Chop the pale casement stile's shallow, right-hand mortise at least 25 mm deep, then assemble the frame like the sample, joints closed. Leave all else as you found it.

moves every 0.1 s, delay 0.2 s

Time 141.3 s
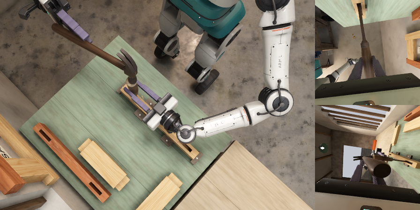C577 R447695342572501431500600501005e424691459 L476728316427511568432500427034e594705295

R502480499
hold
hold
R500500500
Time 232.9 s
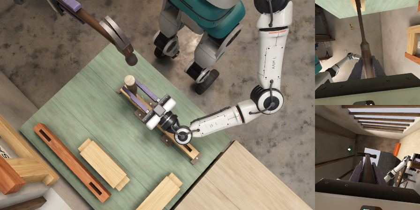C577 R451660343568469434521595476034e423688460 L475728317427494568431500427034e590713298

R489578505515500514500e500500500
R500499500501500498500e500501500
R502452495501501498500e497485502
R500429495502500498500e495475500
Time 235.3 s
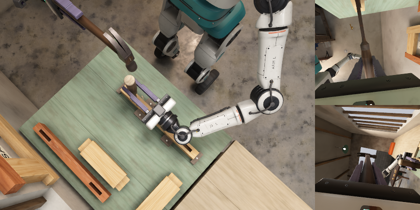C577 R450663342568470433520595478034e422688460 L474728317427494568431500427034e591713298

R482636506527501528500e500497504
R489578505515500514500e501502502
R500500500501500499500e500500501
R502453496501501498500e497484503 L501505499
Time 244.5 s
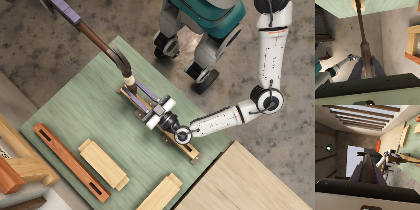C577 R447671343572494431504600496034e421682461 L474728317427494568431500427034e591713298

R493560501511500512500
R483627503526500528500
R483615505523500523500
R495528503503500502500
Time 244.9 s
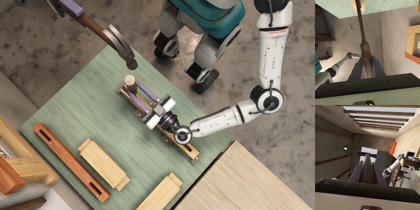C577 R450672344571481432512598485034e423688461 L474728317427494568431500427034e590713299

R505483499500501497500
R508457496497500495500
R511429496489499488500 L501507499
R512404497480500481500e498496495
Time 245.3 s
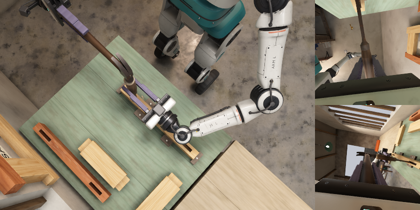C577 R447693345572496431501600496034e423690462 L474728317427494568431500427034e590713299

R508424499483500483500e499499496 L501506500
R500482500496500495500e500501500
R491560500512500512500e500496505
R482629503526500527500e500495505
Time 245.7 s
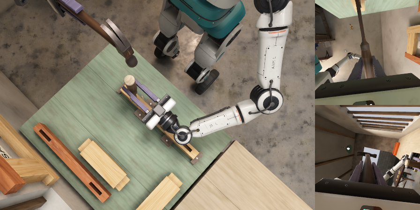C577 R452660344569468435521595475034e423689460 L475728317427494568431500427034e590713299

R483615505522501523500e500499501
R496527503503500503500e501505500
R503476499502501498500e499492504 L501507499
R502436495503500499500e495476501
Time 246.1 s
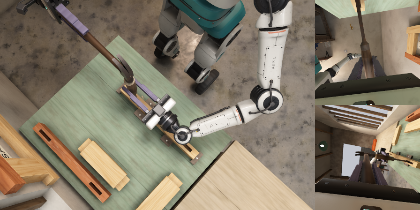C577 R446695345573501431496600497037e423687461 L474728317427494568431500427035e590713298

R501429496501500498500e495476499 L501506499
R500461499e498489500
Re500500500
hold
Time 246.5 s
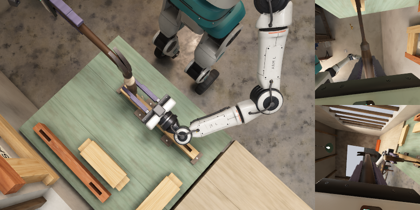C577 R447676344573499431501600499034e421682461 L474728317427494568431500427034e590713299

hold
R513463499482500484500
R521439499471500474500
R512468502
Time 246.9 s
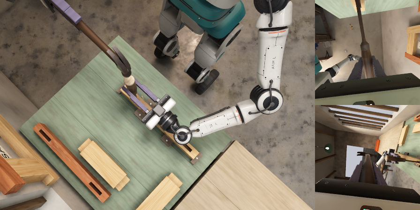C577 R446674344572500431500600500034e421681461 L474728317427494568431500427034e590713298

R498526501502500502500
R486596501520500521500
R480635504527500529500
R488577504514500514500
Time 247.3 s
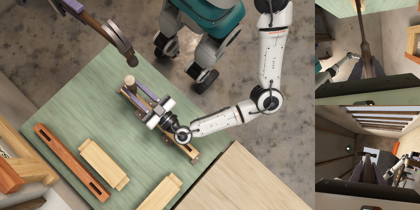C577 R451666344570474434517597480034e423689461 L474728317427494568431500427034e590713299

R501500500500501498500
R508465497497501495500 L501506499
R510446497493500491500
R511414497484500484500e498493498
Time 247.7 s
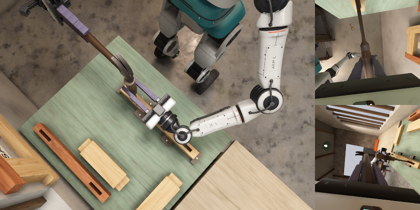C577 R447693345572497431500600496034e423690462 L474728317427494568431500427034e590713298

R511407498481500480500e498498494 L501505500
R505451500489499489500e500503496
R497518501502499503500e500500500
R486596501519500520500e500495506
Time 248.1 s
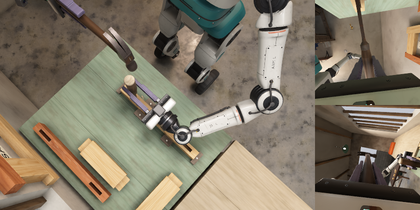C577 R452663344569471433519596478034e423688461 L474728317427494568431500427034e590713298

R480636504527501528500e500497503 L501506500
R488579504515500514500e501502501
R500499500501501499500e501500504
R502452496501501498500e497484504
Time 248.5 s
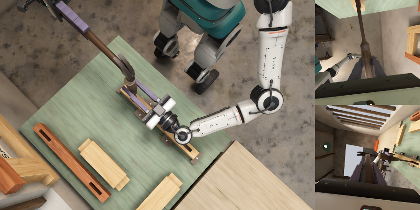C577 R447693345573503431495600499035e422686462 L474728317427494568432500427035e591713298

R501428496502500498500e495475501
R500442498500500498500e496480498
R500478500e499494499
Re500502499
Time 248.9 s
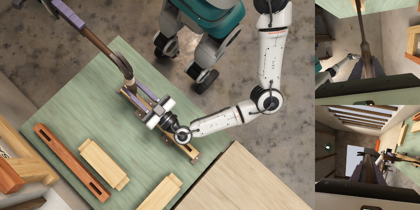C577 R447679344572499431500600499034e422683462 L474728317427494568431500427034e591713298

hold
R503491499494500494500
R512464497482500484500
R517443497473500476500 L500505500
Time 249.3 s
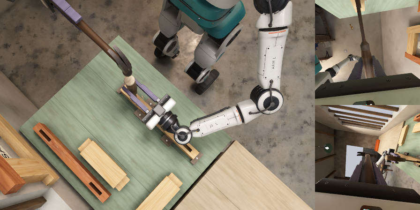C577 R447674344572501431499600501034e421680462 L474728317427494568431500427034e591713298

R509471500
R498524501502500502500
R488595503520500521500
R481635506527500528500
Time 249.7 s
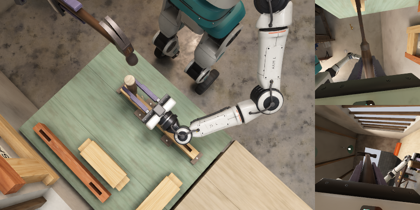C577 R452660343569468435521595476034e423689460 L474728317427494568431500427034e591713298

R488578504 L501505499
R501500500499501498500
R507466497496501494500
R509446497493500491500 L501506499
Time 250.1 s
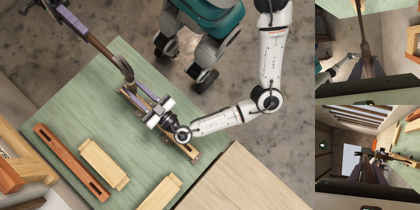C577 R446695345573500431498600497037e423690462 L474728317427494568432499427034e591713298

R511413496484500484500
R512407498480500480500e499500494 L501505500
R505452500489500489500e499498497
R497518501503499503500e500498502
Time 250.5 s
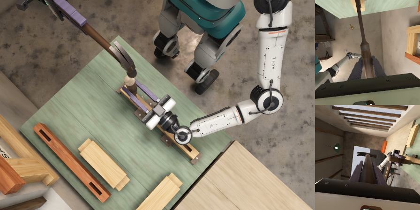C577 R450673343571481432512598485034e423690461 L474728317427494568431500427034e591713298

R486597501520500520500e500495506
R480636504527501528500e500496504 L500506500
R489579505515500514500e500500500
R500499501501500499500e500500501
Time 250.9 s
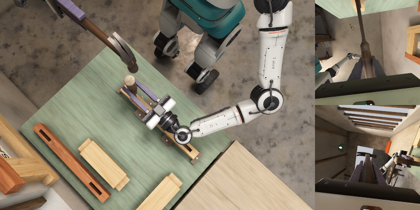C577 R449679344572490431505599491034e422686462 L474728317427494568431500427034e591713298

R503452496501501498500e497485502
R501429495502500498500e495477499
R500442498499500498500e496482497
R500479500e499494500 L501505500
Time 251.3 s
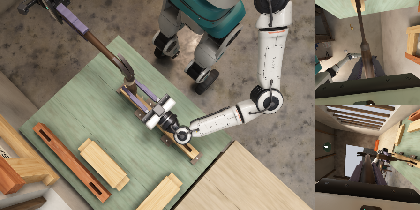C577 R447688344572499431500600499034e422686462 L474728317427494569431500427034e590713298

Re500502499
R499495500 L501506499
hold
hold
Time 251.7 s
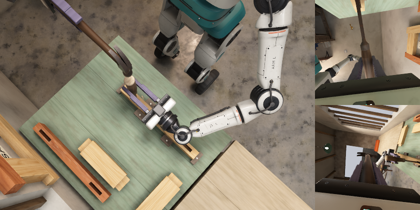C577 R447675344572501431499600501034e421681462 L474728317427494568431500427034e591713298

hold
L500499500500500500500
L500498500499500499500
L500498501
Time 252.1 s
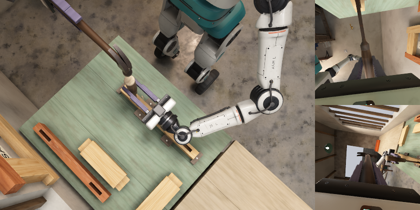C577 R447674344572500431499600500034e421681462 L474728317427494568431500427034e590713299

L500499502500500501500
hold
hold
hold
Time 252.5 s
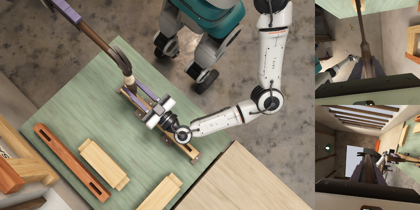C577 R447674344572500431499600500034e421681462 L474728317427494568431499427034e591713298

hold
L499501501
L498503502
L499504502
L500506502
hold
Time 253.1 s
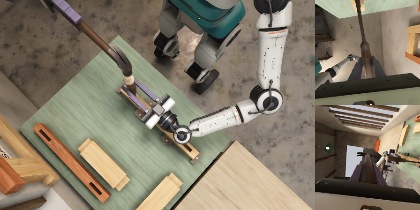C577 R447674344572500431499600500034e421681462 L474728318427494569431499427034e590713299

hold
hold
hold
R509466500482500483500
R514442502470500472500
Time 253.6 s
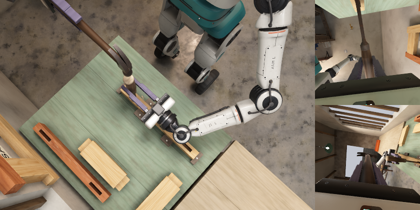C577 R447674344572500431499600500034e421681462 L474728318427494569431499427034e590713299

R506470503482500482500
R496525502502500502500
R488594502520500521500 L500505500
R483635504527500529500e498490502
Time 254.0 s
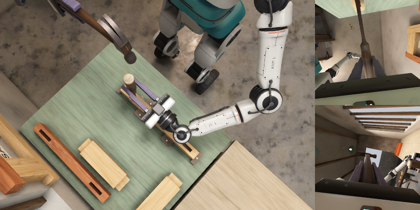C577 R450663344569469434521595477034e423690461 L474728318427493568431499427034e590713299

R490578504515500514500e499494501
R501500500500500498500e500499501
R506465497497500495500e500496504
R508446496493500492500e499495502
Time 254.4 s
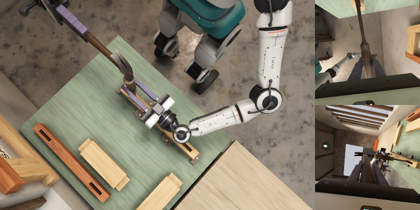C577 R445696346572497431500600496037e423688462 L474728318427494569431499427034e590713299

R511414497484500484500e500499500
R511406498480500480500e500505494
R504450500488500489500e500504495
R497518501503499503500e501502501
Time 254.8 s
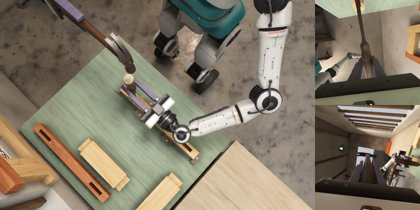C577 R450668344569474433517597480034e423688462 L474728318427493569431499427034e590713299

R487597501520500519500e500497504 L500506500
R482637504527501528500e500497503
R490579504514500514500e501503501
R500499500501500499500e500499501
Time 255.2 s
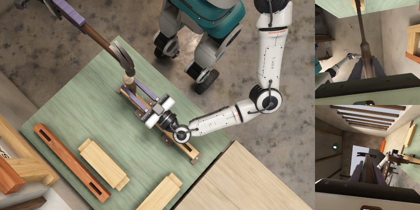C577 R446694345572501431496600498035e422686462 L473728318427493568431499427035e590713299

R502451495502501498500e497483504
R500426494503500499500e494472499
R500440498500500499500e496481498
R500478500e499495499 L501505500
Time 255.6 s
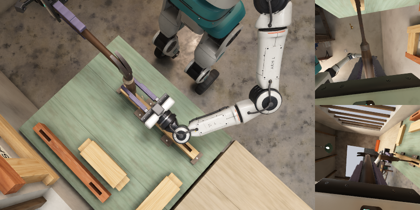C577 R446684344572498431501600498034e422686462 L473728318428493569431500427034e590713299

Re500501499 L500505500
hold
R503491499494500494500
R511464499482500484500
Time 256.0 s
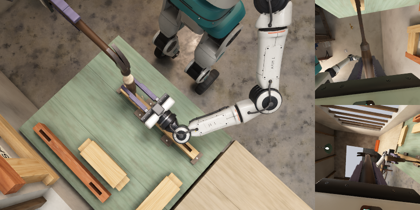C577 R445675344572501431500600501034e421680462 L474728318428493569431499427034e590713299

R516444499472500475500 L501506500
R508472501483499484500
R498525501502499502500
R488595502520500521500
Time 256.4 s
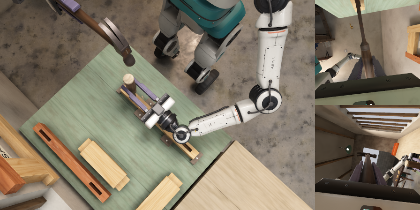C577 R450661344568467435522594475034e423689460 L474728318427493568431499427034e590713299

R482635505527501528500
R489578504514500514500
R501501500500500498500
R507466497497500495500
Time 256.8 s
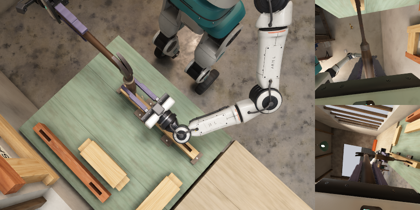C577 R445697346573500431498600497040e423689461 L474728318427493568431499427034e590713299

R509446497493500492500
R511413497484500484500
R511406498480500480500e498498494
R505451499489500488500e498497496 L500505500
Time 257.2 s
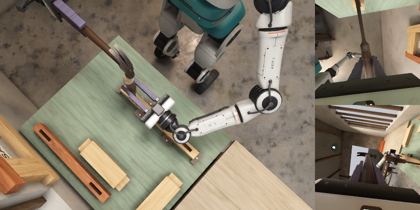C577 R448679344571486431508599488034e423689462 L474728318428493569431499427034e590713299

R496519500503500503500e500499502
R487598502519500520500e501498506 L500506500
R481636505527500528500e500497502
R490578504515500514500e500501499 L501505500
